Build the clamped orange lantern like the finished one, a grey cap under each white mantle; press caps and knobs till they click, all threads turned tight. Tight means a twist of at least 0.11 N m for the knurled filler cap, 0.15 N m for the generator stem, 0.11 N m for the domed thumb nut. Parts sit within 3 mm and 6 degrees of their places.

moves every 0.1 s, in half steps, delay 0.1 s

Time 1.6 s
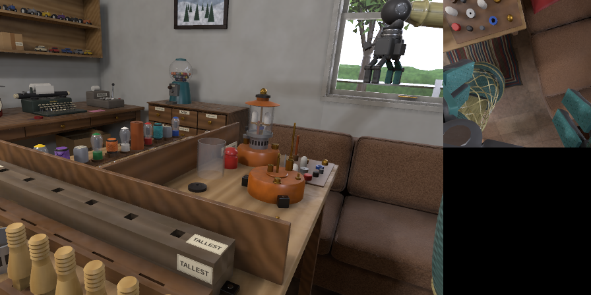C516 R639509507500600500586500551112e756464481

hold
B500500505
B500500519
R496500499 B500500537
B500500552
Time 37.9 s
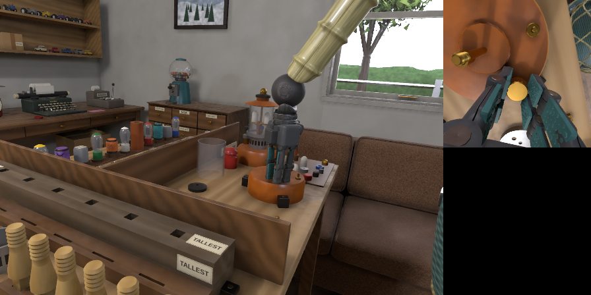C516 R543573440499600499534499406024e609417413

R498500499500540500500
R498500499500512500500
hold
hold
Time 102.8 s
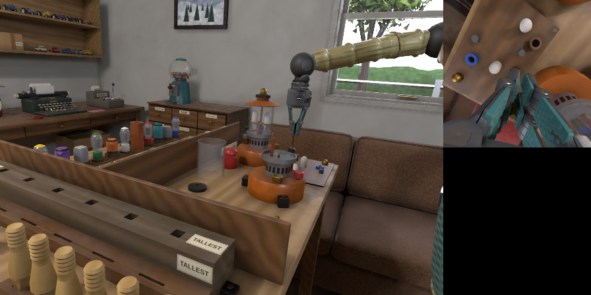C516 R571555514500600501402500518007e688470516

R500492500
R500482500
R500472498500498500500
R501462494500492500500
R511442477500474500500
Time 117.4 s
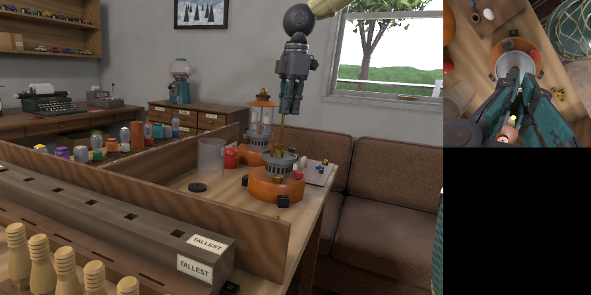C516 R550528457500600499511499401007e646405426

hold
R500498500500502500500
hold
R498498500500498500511
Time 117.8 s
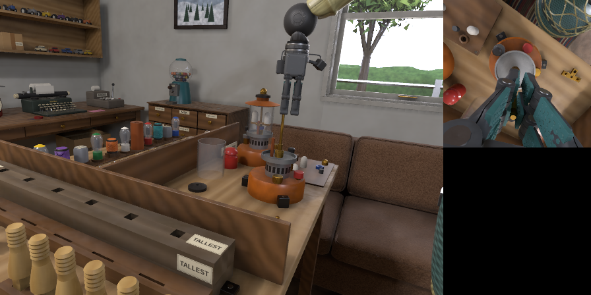C516 R550528455499600499480499402007e642404416

hold
R500498500
hold
R500500498500492500500
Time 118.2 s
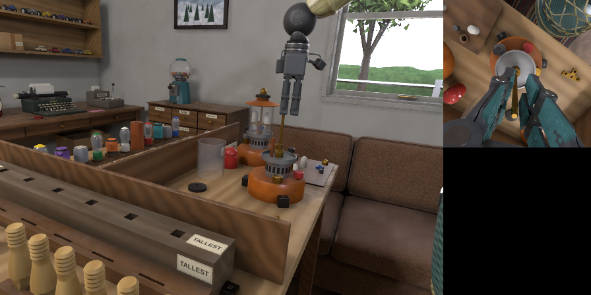C516 R550528456499600499480499402018e642404416

R499500504500452500500
R499500513500408500500e536510600
R498500517500388500500e542518628
R495502515500384500500e538528629
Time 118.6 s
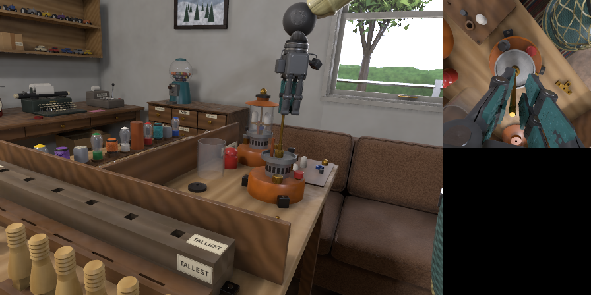C516 R549528456500600499515499401018e646405427

R492500510500384500500e531536622
R487500507498384500500e524542618
R485500508498386500500e516546611
R487502505500386500500e510552604
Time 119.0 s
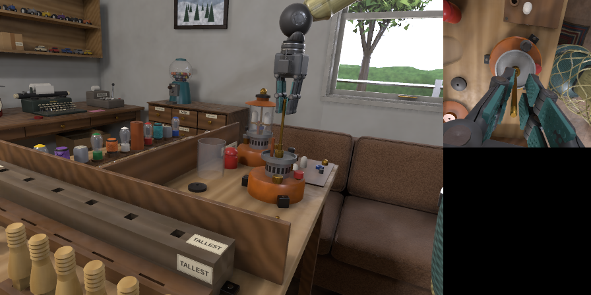C516 R548528459500600498585499448018e653412453

R485500499500384500500e506554597
R485500495500386500500e500556588
R486500495498386500500e496556579
R488502493498384500500e494558571
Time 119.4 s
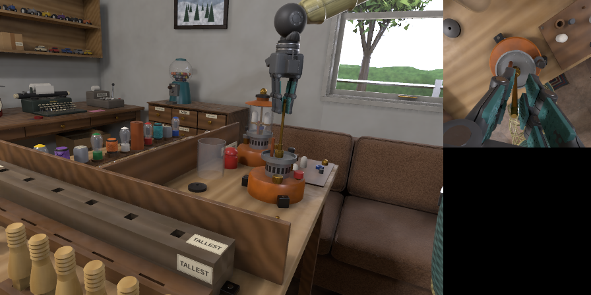C516 R545528460501600499595499531018e654424474

R489500488500384500500e493556565
R492500485500384500500e491556560
R494500485500386500500e492554555
R498502484500386500500e492552551
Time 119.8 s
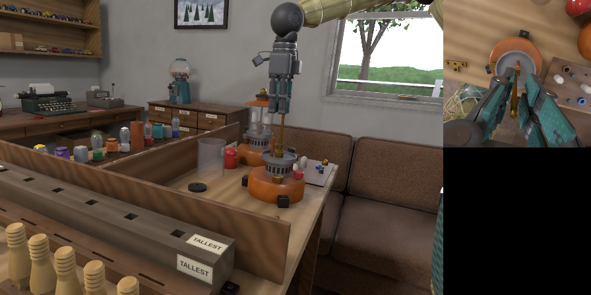C516 R542528458501600500538500593018e652436489

R501500485498384500500e494550546
R505500485498384500500e496550544
R507502486500384500500e497552542
R509502488500386500500e497550540
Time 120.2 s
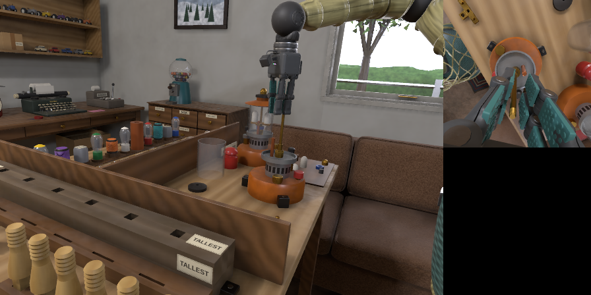C516 R542528455501600500455500589018e651447499

R510500491500388500500e500550537
R513500493500388500500e502548534
R516500496500390500500e503548532
R514500499500390500500e505548532
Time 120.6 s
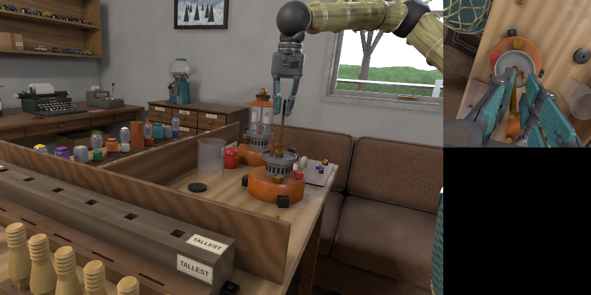C516 R545528453500600501403499525018e651457507

R513500503500392500500e505548530
R512502506500394498500e504546528
R510500506500394498500e502544524
R508500508500394500500e504544524
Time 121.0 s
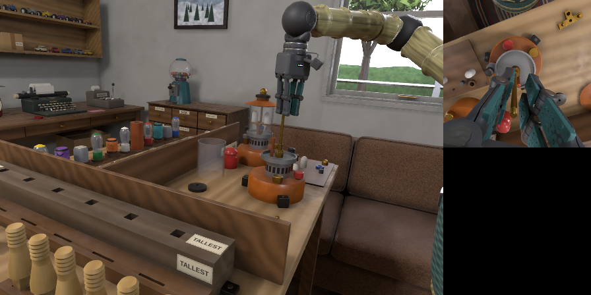C516 R548528453499600501415499447018e652468513

R507500511500396500500e501544522
R505500511500396500500e501542520
R503500512500394500500e498542519
R499500513500394500500e495540515
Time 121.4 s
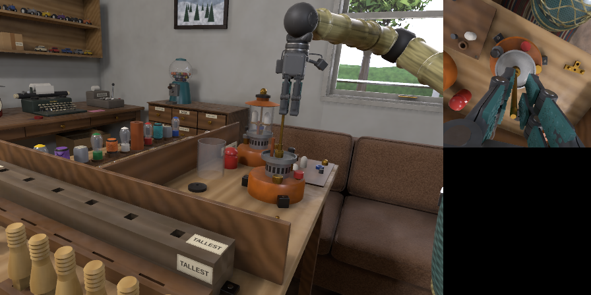C516 R549528456499600500477499403018e652477518

R497502513500402498482e491536512
R497502507500438498500e494522508
R498500500500478500500
hold
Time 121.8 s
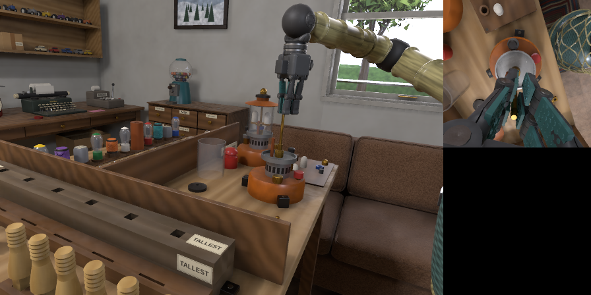C516 R549528458500600499542499409007e651484521

R500498498500508500500
R501498494500544500500
R502498489500582500500e506470488
R501498485500600500500e505466486
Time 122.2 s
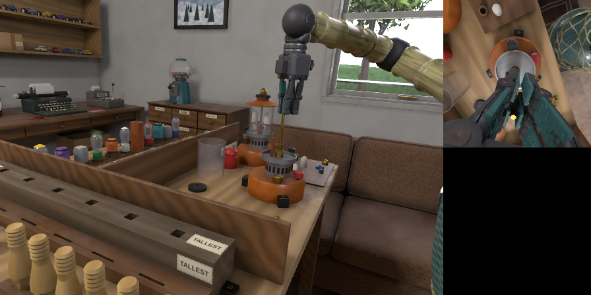C516 R549528457499600499530499405007e652482520

R499498486500604500500e502462483
R495498487500604500500e500458482
R493498487500604500500e499458480
R491498490500604500500e499456478
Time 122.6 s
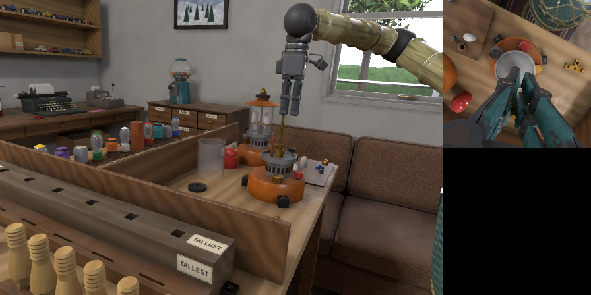C516 R549528455499600500456499410007e652474517

R489498490500606500500e496456474
R488498493500608500500e494454473
R486498495500608500500e495452470
R485498497502610500500e495452470
